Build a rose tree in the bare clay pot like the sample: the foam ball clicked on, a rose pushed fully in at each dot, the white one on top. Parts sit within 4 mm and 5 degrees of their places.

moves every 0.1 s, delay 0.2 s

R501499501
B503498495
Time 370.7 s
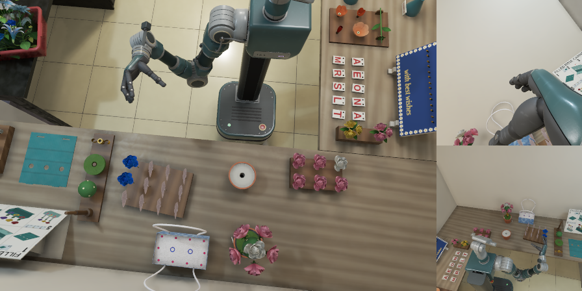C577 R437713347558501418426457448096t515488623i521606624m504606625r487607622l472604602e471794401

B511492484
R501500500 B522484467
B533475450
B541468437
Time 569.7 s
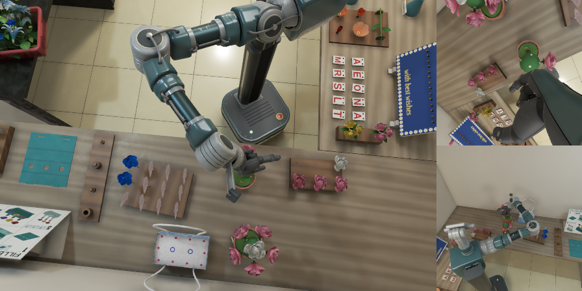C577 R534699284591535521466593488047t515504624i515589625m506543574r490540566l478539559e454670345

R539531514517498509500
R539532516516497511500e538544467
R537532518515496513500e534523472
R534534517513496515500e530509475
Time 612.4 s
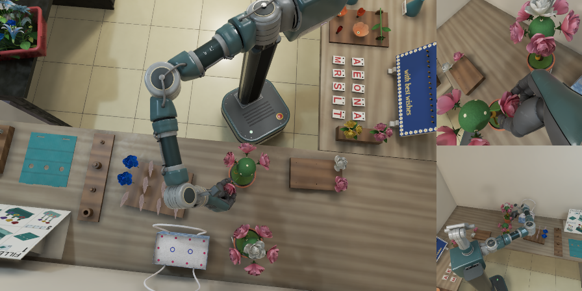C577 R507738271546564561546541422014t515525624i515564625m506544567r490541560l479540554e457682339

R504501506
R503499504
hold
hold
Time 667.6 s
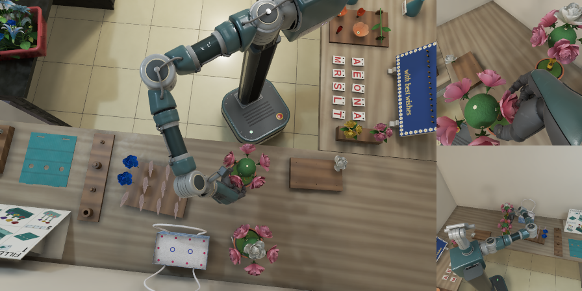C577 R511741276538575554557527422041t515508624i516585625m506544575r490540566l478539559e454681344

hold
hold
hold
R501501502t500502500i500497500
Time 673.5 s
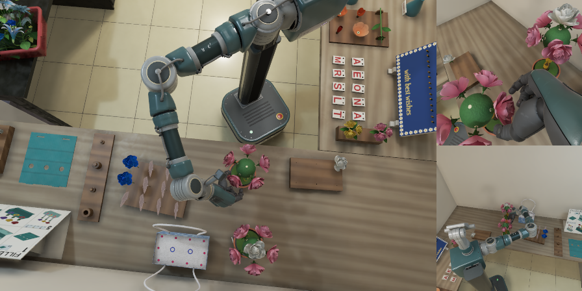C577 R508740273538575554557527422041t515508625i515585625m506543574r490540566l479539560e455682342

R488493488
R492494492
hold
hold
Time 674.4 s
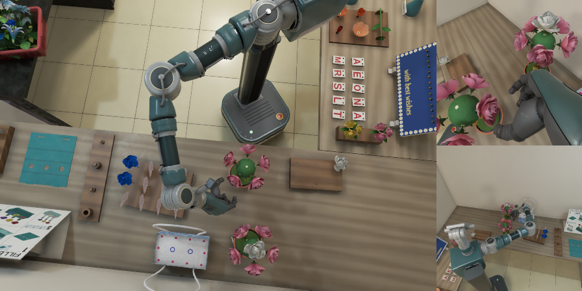C577 R503738267538575554557527422041t515508625i515585625m506543574r490540566l479539560e457682339

R501476502e501479498
R501471502e501477498
R501471502e501477498
R501474502e502478498
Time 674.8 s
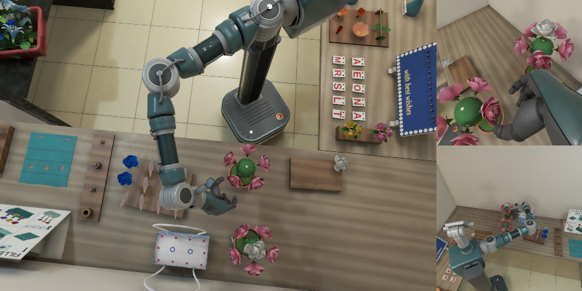C577 R503728267538575554557527422041t515508625i515585625m506543574r490540566l479539560e457675339

R501478501e502479497
R501480501e502479497
R501485502e502480497
hold
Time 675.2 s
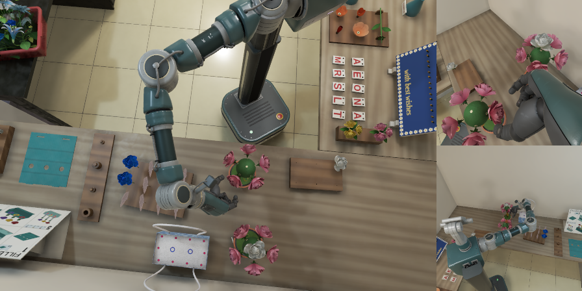C577 R503720267538575554557527422041t515508625i515585625m506543574r490540566l479539560e457666339

hold
hold
hold
hold
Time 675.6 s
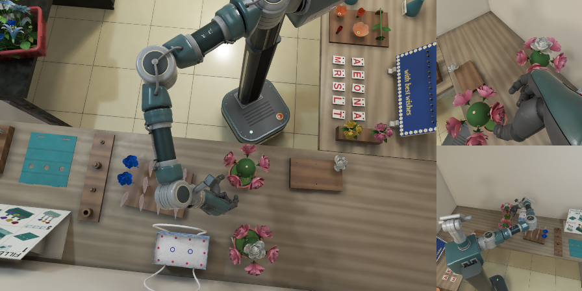C577 R503719267538575554557527422041t515508625i515585625m506543574r490540566l479539560e457663339

R501508503
R501518504
R501529505
R502533505
R503534507
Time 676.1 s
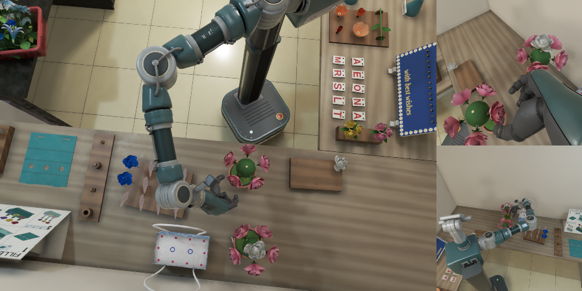C577 R503723268538575554557527423041t515508625i515585625m506543574r490540566l479539560e458664338

R505530509
R509521512
R512513514
R512507515
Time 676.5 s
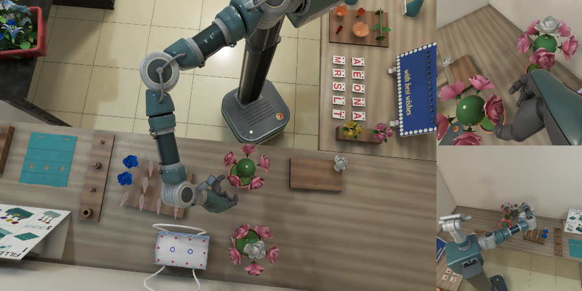C577 R504737270538575555557528423041t515508625i515585625m506543574r490540566l479539560e459665337

R511505514
R509504511
R507503509
hold
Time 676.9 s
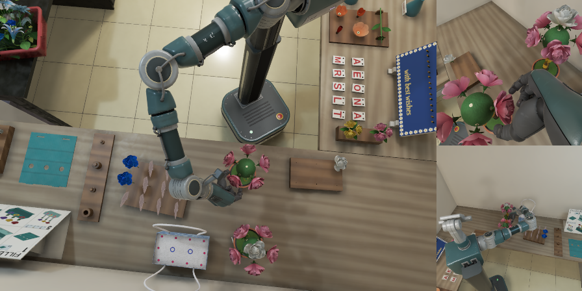C577 R509740275538575554557527422041t515508625i515585625m506543574r490540566l479539560e457664339

R502500503
R501499502
Rt499505500i500494501
Rt499510500i500488501
Rt500511500i500488500
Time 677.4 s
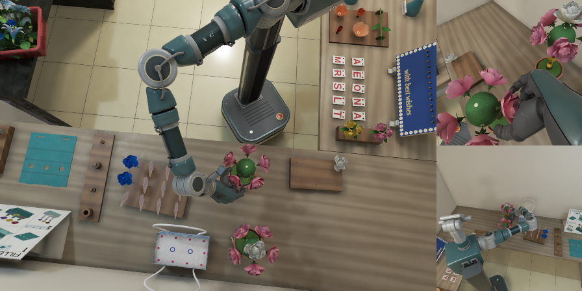C577 R510741276538575554557527422041t515509625i515585625m506543574r490540566l479539560e457664340

Rt500509500i500495500
Rt500502500i500497500
Rt500502500i500498500
Ri501494499
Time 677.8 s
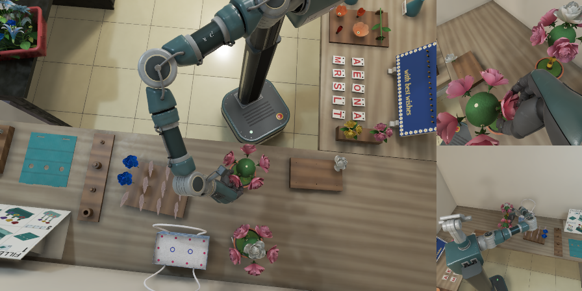C577 R510741276538575554557527422024t515520625i515573626m506543574r490540566l479539560e457664340

Rt501506499i501491499m500500498r500500497l500500498
R500499501501500500500t501504499i501494499m500500497
R499500499501500499500t500506499i500495499m500500497r500500497l501500497
R498500497502500498500t500505499m500500497r500500497
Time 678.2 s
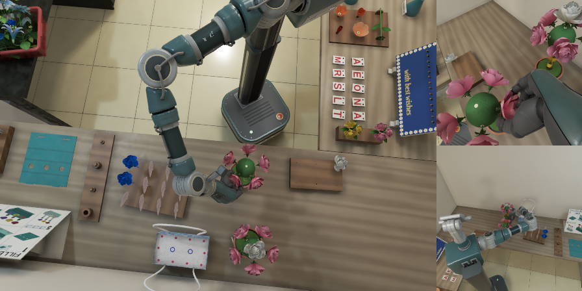C577 R510741276538574555557528423022t515520624i515570625m507543571r490540564l478539558e457664340

R496501497502500498500t500504500i500497500r500501498l500501498
R497500498t500503500
R498500500t500502500i500498500
R499499501m500500501r500500501l500500501
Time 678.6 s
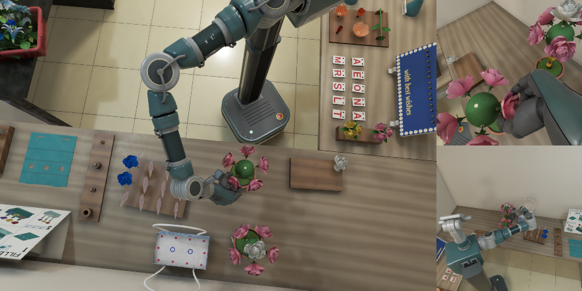C577 R509742274540572557558528423021t515520625i515570626m507543569r490541561l479540555e458665337

R499499501t501501499m500500502r500500502
Rl501499502
Rt500501500i500499500m500500502
Rr500499501
Rl500500501
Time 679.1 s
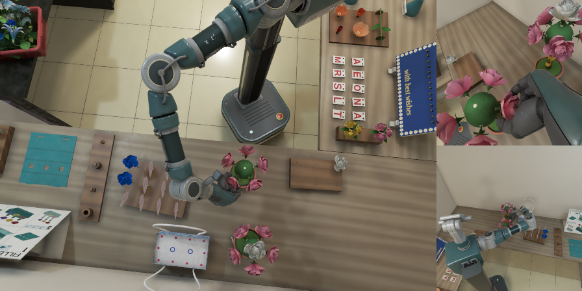C577 R508742274540572556558528423022t515520625i515570626m507543572r490540564l479539558e458665337

Rm500500501r500500501
hold
R502498502
R503498504499500501500
R504497505
R504497505498500501500
Rm500500501r500500501
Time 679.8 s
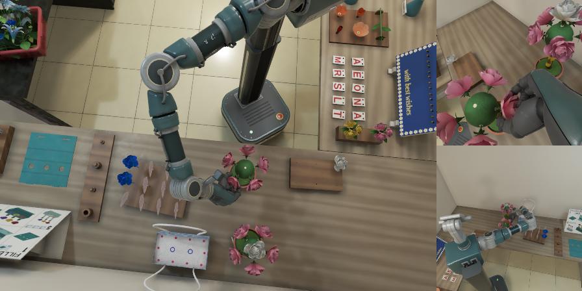C577 R509741275539573556557528423022t515520625i515570626m507543572r490541564l479539558e458665338

hold
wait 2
R500499502t500501500i500499500
Rt500499500i500501500
Rt500498500i500502500
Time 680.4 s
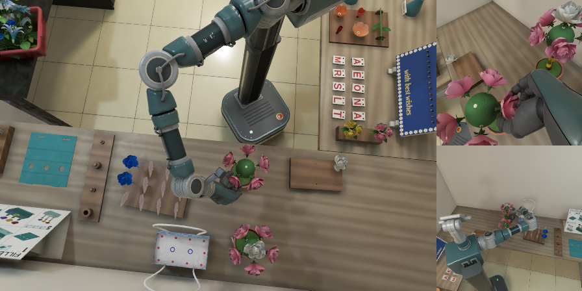C577 R509741275539574555557528423023t515519625i515572626m507543573r490541565l479539558e457665339

Rt500497500i500502500
Rt500497500i500503500
Rt500493500i500508500l500500501
Rt500489500i500512500m500500501
Rt500491500i500510499
Rt500496500r500500501
hold
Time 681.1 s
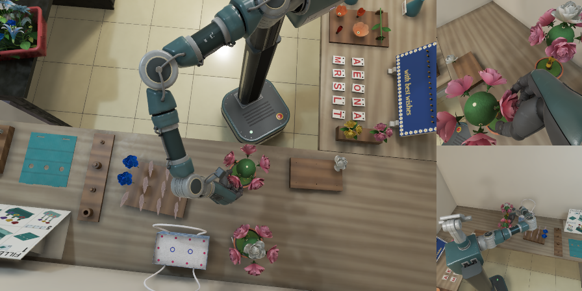C577 R509741275539574555557528423040t515509625i515584626m507543574r490541565l479539559e457665339

hold
hold
hold
R500499501
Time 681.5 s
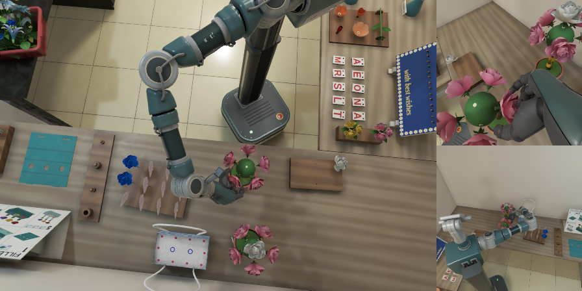C577 R509741275539574555557528423041t515508625i515585625m507543574r490541566l479539559e457665339

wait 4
R500498501
hold
hold
R500499501
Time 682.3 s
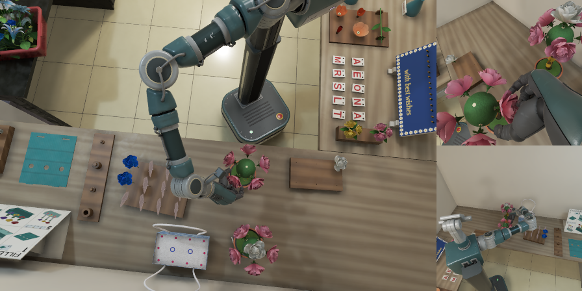C577 R509741275539574555557528423041t515508625i515585625m507543574r490541566l479539559e458665339

R498498499
R497497498
R495496496
R493495494t500498500i500502500
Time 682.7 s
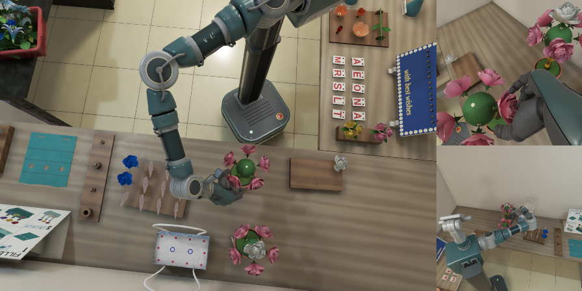C577 R508740274539574555557528423041t515508625i515585625m507543574r490541566l479539559e458665338

R487491487500500501500t500496500i500504500
R482486480499499501500
R480476473496495504500
R483468470493491506500
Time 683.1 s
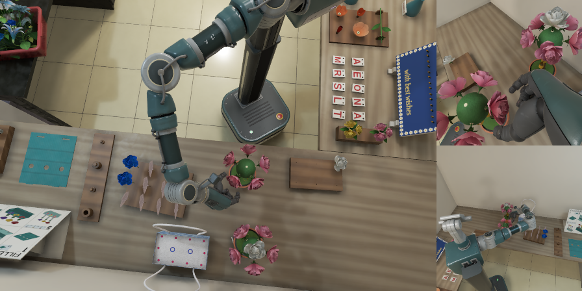C577 R503737268538574555557528423046t515505625i515589625m507543574r490541566l479539559e460666336

R496465473490488508500e516496479
R511469478489486508500
R531476487488485508500
R545485494488485508500
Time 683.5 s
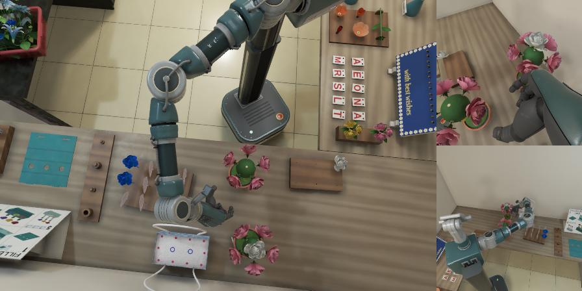C577 R501724256520585549567524430047t515504625i515589625m507543574r490541566l479539559e465664329

R555492501488487507500
R559498506489488505500
R559504511490489504500e508499491
R559507512491490503500e510499490
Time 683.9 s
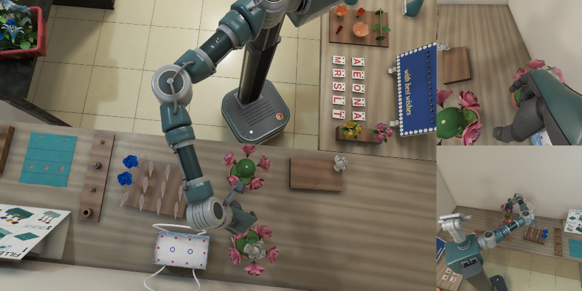C577 R519722255506592538576521439047t515504625i515589625m507543574r490541566l479539559e468664326

R558509513491491502500e513499487
R558511514492492502500
R557512515492492502500
R556515516492492502500
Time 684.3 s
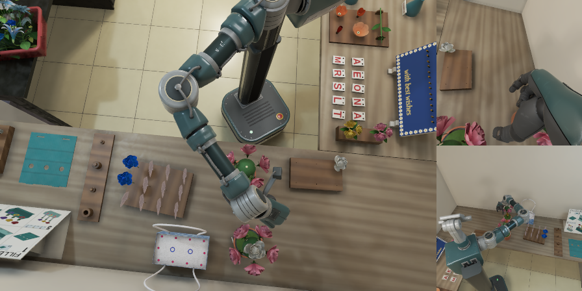C577 R545726259497597526584517448047t515504625i515589625m507543574r490541566l479539559e473663321

R555516517492492501500
R555517517492492501500
R554518517492492501500e530503481
R554519517492493501500
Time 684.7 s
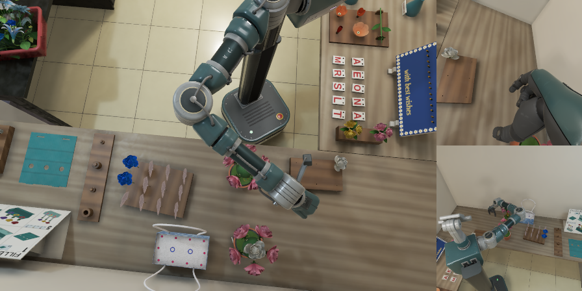C577 R565732264492598516588514455047t515504625i515589625m507543574r490541566l479539559e482666314

R553521517492493501500
R552523518492492500500
R551525518491491500500
R550526518491491500500e538512488
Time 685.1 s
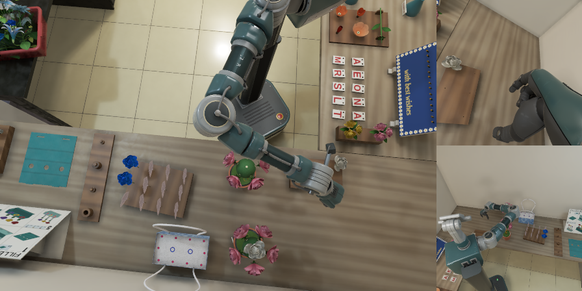C577 R586741270490599504592511463047t515504625i515589625m507543574r490541566l479539559e496668307

R549528518491491499500e540514490
R547531518490491499500e539518493
R543536517489490499500e539523496
R539538516489490499500
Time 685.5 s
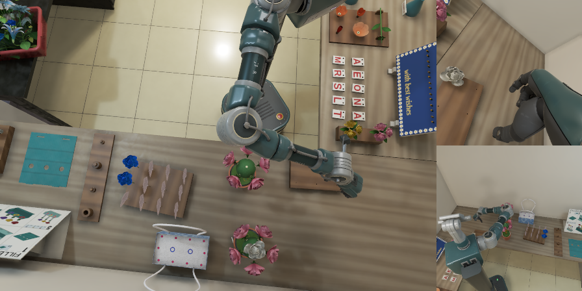C577 R608754276491599489597506476047t515504625i515589625m507543574r490541566l479539559e512674303

R531539514489490498500
R523538511490490497500
R512531507492492498500
R505521504494494498500
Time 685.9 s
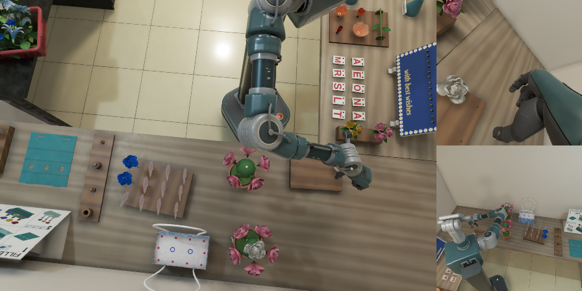C577 R620768280495597475599502488047t515504625i515589625m507543574r490541566l479539559e524685304

R501510502496497499500
hold
hold
hold
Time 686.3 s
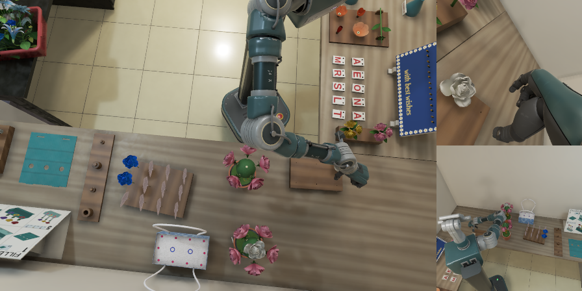C577 R621774280498595470600500493047t515504625i515589625m507543574r490541566l479539559e525689305

R501504508t500501499i500497500
R501510516500499500500t500503499
R502517525t500501500i500497500
R502520528500499500500t500506500i500492500m500500498r500500498l500500499
R502522530500499500500t500502500i500499500m499501500r499500500l501500500
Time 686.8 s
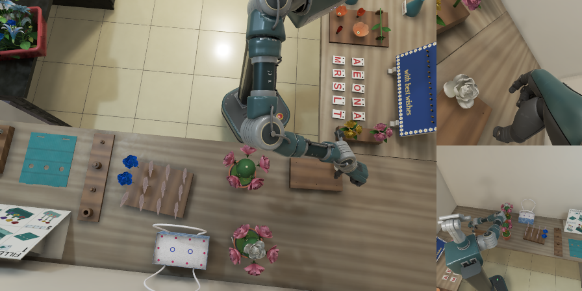C577 R621776284498595470600500493044t515506624i515587625m507543574r490541566l479539559e525693306

R502521528t500501500l500500501
R502520522499499500500m500500501r500500501
R501519515e504513507
R501516509
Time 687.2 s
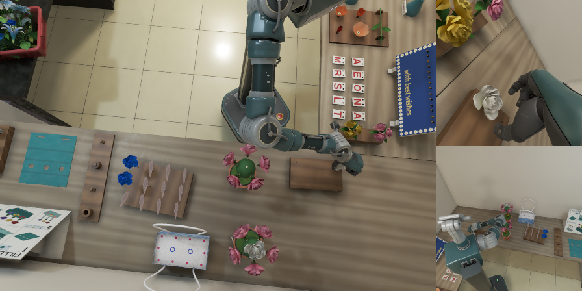C577 R622786296498595470600500495041t515508624i515585625m506544574r490540566l478539560e525702310

R500513507
R500507504
hold
hold
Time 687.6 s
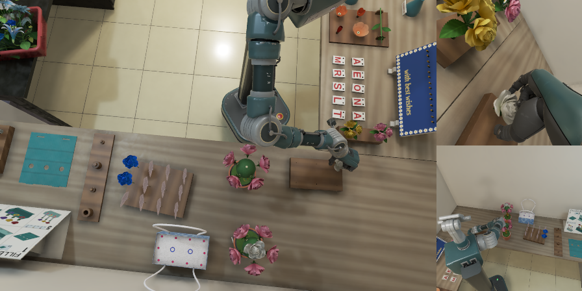C577 R622791298499595469600500495041t515508624i515585625m506543574r490541566l478539560e527705312

Rt500503500i500496500
Rt500505500i500494500
Rt500505500
Rt500504500i500495500
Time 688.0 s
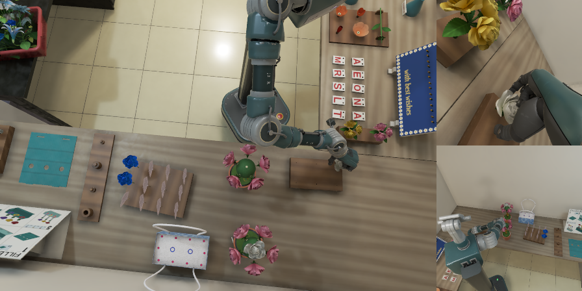C577 R622792298499595469600500495036t515511624i515581625m506543574r490541566l478539560e527705312

Rt500504500i500495500
Ri500495500
Rt500504500i500495500
Rt500504500i500496500
